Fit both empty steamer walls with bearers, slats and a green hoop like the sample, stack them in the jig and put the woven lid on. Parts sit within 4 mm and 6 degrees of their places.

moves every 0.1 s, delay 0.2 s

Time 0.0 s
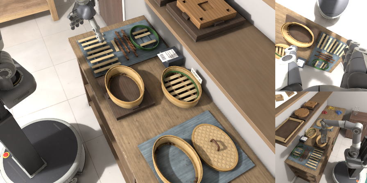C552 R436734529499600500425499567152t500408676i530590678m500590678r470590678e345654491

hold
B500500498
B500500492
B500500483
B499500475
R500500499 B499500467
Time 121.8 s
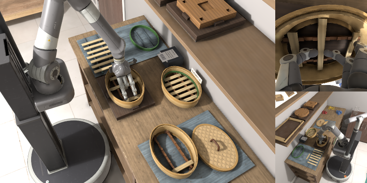C552 R478816505508598482541481411016t500478658i530608669m500518660r470615665e414669522

Ri500512491r500507494
Ri500510492r500506494
Ri500507494r500504496
Rr500503497
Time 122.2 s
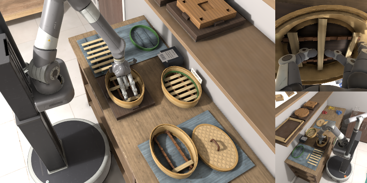C552 R478816505508598482541481411023t500476658i530618662m500522660r470621660e414669522

Ri500503498
hold
R500498500
R500487500
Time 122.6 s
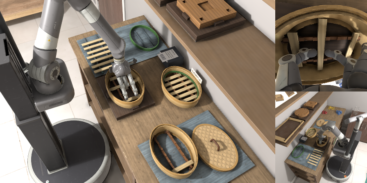C552 R478816505508598482541481411023t500475658i530624657m500522660r470624657e414669522

R498475502
R491468516
R483468532501500501500
R476476546
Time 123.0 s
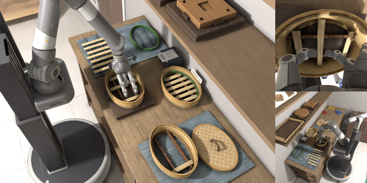C552 R477808506508598483540481411023t500475658i530625657m500522660r470624657e409666519

R472486552
R471492556500500501500
R470496557501500501500
R470499556
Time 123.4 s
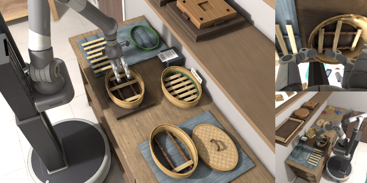C552 R466799527508598484541482410023t500475658i530625657m500522660r470624657e396661515

R470501556501499501500
R471502556502499501500e483510520
R471503556
R470505556502500501500
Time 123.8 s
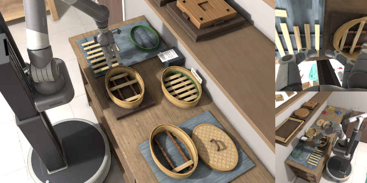C552 R453798552507599484541483411023t500475658i530625657m500522660r470624657e387663521

R470507556
R471509555502499501500
R471511555
R472513554502500501500
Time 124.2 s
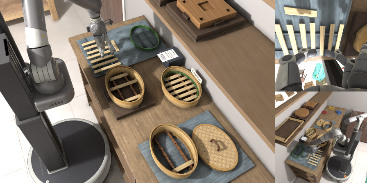C552 R440801577507599486542484410023t500475658i530625657m500522660r470624657e380670532

R473516552502500501500
R477519545
R482520535502500501500
R489519522
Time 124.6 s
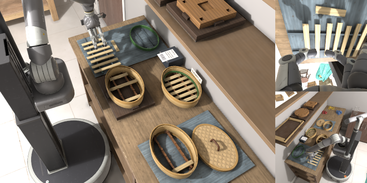C552 R427807600506599487542486410023t500475658i530625657m500522660r470624657e374680543

R495516511
R499509504
hold
hold
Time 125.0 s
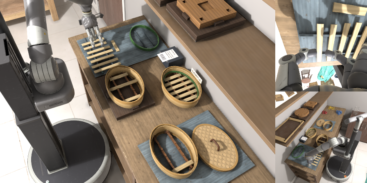C552 R422815609505599488542487410023t500475658i530625657m500522660r470624657e373688551

hold
hold
hold
hold
R499507499
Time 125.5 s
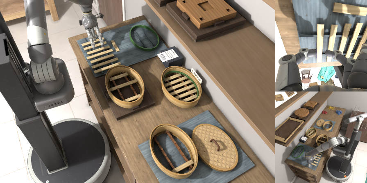C552 R422815609505599489542488410023t500475658i530625657m500522660r470624657e373688551

R499514499501499500500
R499516499
R499513499
R500510499
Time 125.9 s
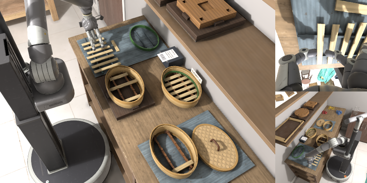C552 R422819608505599489543488411023t500475658i530625657m500522660r470624657e373689552

R500508500
R500505500
R500502500
hold
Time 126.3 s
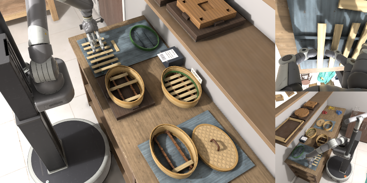C552 R422824608505599489543488410023t500475658i530625657m500522660r470624657e373692554

hold
Rt500505500m500495500
hold
Rt500505500m500495500
Rt500504500m500495500
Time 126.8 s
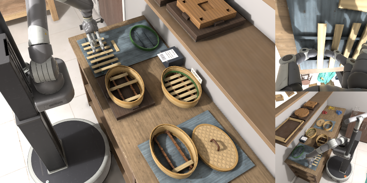C552 R422824608505599489543488410019t500477658i530625657m500519660r470624657e373692554

Rt500500499i500498501m500497498r500499501
Ri500495504m500496497r500495504
Ri500493506r500494505
Rt500502499i500493506m500496499r500493505
Rt500503499i500492506r500494505
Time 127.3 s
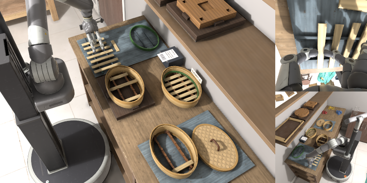C552 R422824608505599490543488410015t500479658i530622659m500517660r470623658e373692554

Ri500494505m500497499r500495504
Ri500495504r500495504
Ri500497502r500493505
Ri500501499
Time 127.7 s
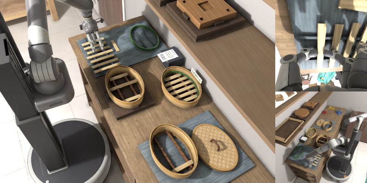C552 R422824608505599490543488410014t500479658i530614666m500517660r470615664e373692554

Ri500501499
Ri500499500
R500499500
R500497500i500497502
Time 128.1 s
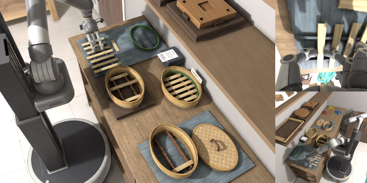C552 R422824608505599490543488410014t500479658i530612667m500517660r470609669e373692554

R502489497500498500500
R504479492500494500500
R511472478500485500500
R520470461500472500500
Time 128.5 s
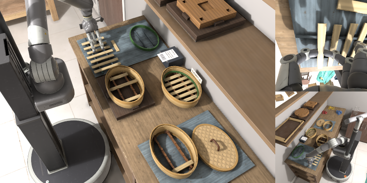C552 R423820607505599490545488412014t500479658i530609669m500517660r470608669e373690553

R527473448501462501500
R530477442500457501500
R530482442500457501500
R528485445500459501500
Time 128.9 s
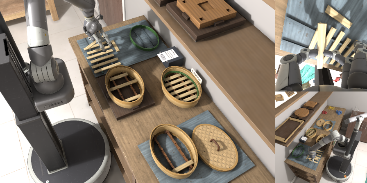C552 R432808589508599495580490441014t500479658i530609669m500517660r470608669e380675538

R528488447499461501500
R526490451499464501500
R524491454499466501500
R523492457499468501500
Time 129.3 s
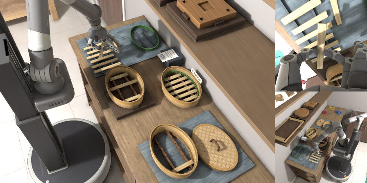C552 R445802565509600501600491500014t500479658i530609669m500517660r470608669e393662517

R522494458498469501500
R522495459498470500500
R521495460499471500500
R521496460499471501500
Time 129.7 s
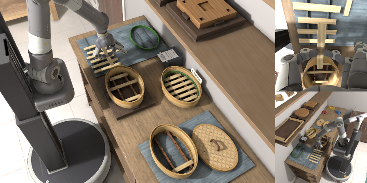C552 R455799547506600504588493548014t500479658i530608669m500517660r470608669e399657503

R521497461498471501500
R522497462498470500500
R522498461498470500500
R522499459498470500500
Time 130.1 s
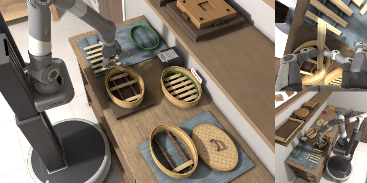C552 R464797529503600505558494581014t500479658i530608669m500517660r470608669e402656495

R522500459498470500500
R522501459498469500500
R522502459498469500500
R522506459498469500500e519505500
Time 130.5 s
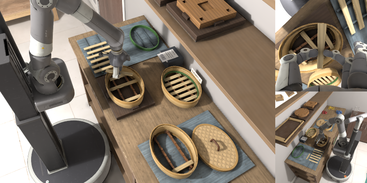C552 R474797511501600505515495599014t500479658i530608669m500517660r470608669e407656491

R522510458498468500500e524507501
R518514466499474499500e524508499
R511516479499485499500
R505512490499493499500
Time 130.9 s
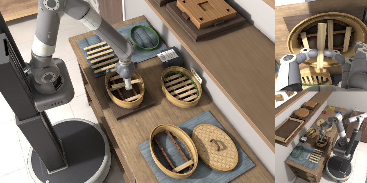C552 R484800493498600503468497595014t500479658i530608669m500517660r470608669e416658490

hold
hold
hold
hold
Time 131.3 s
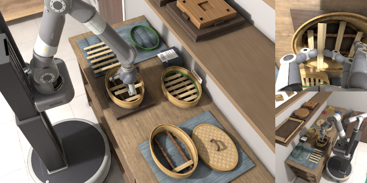C552 R486804489499600503459497591014t500479658i530608669m500517660r470608669e422661490

hold
hold
R500511500
R501522499
R501525499500500501500
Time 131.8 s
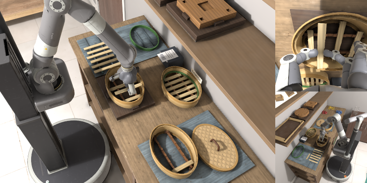C552 R486804489499600502459497591014t500479658i530608669m500517660r470608669e421661490

R501520499
R500512500
R500506500t500501500
Rm500499500
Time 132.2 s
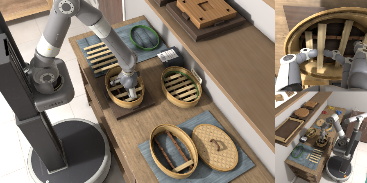C552 R486814489498600502459497591014t500479658i530608669m500517660r470608669e430665492

Rt500499500m500501500
Rt500498500m500502500
Rt500496500m500504500
Rt500496500
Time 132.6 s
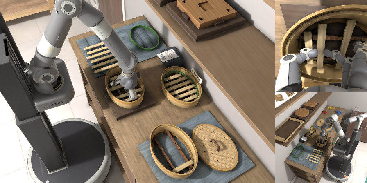C552 R487815489498600502459497591015t500479658i530608669m500517660r470608669e431665492

Rt500496500
hold
Rt500497501
hold
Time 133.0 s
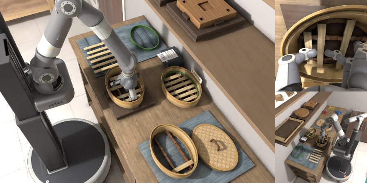C552 R486815489498600503459497591021t500476657i530608669m500521660r470608669e431665492

hold
R500487499
R499474502500502500500
R491467516500513500500t500501500i500507495m500501499r500507496
R483469532500525500500t500502500i500511492m500501500r500511492
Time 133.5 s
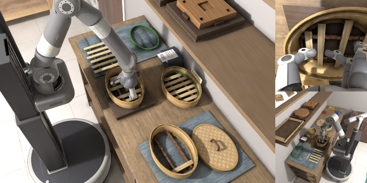C552 R487811489499600502459497591024t500474658i530608669m500521660r470608669e429664492

R480478539501531500500i500512491m500501500r500511491
R478487540501533501500i500509493r500508493
R479493539501533501500i500506495
R479496539501532500500
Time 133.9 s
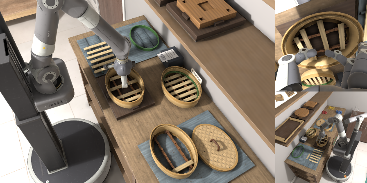C552 R479800503500600504496496600023t500475658i530620661m500522660r470616664e414658492

R479497539502531500500
R479498538502531500500i500501499r500505496
R480499537502530500500
R480499537502530499500
